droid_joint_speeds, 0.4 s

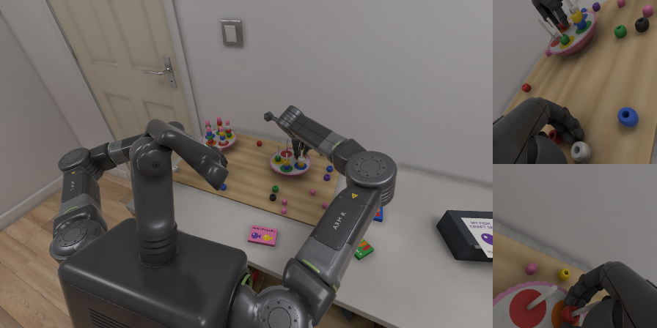R joints 128 25 -104 76 72 -77 75, 717 -150 824, 0 0 -100, 93 -37 0, 19, tips 15 29 125, 24 62 126, 6 63 125, -10 40 64, -21 39 58. L joints 109 52 -81 110 84 -63 14, 563 141 786, 0 0 -100, -70 71 0, 29, tips 15 -24 124, 24 -68 125, 6 -69 125, -9 -40 65, -21 -39 60. Torso joints 84. Base. Camera -40 -248 1403, 71 30 -64, 34 -94 -7

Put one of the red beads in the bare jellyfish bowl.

[0.00, 0.00, 0.00, 0.01, 0.00, 0.00, 0.01, 0.79, 0.000, -0.009, 0.002, 0.000, 0.005, 0.001, 0.000, 0.004, 0.001, 0.000, 0.000, 0.000, -0.001, 0.000, -0.003, -0.01, 0.00, 0.00, 0.00, -0.01, 0.01, 0.00, 0.76, 0.000, -0.004, 0.000, -0.002, 0.003, 0.001, 0.000, 0.004, 0.000, 0.000, 0.000, 0.000, 0.000, 0.000, 0.000, 0.000, 0.000, 0.000, 0.000]
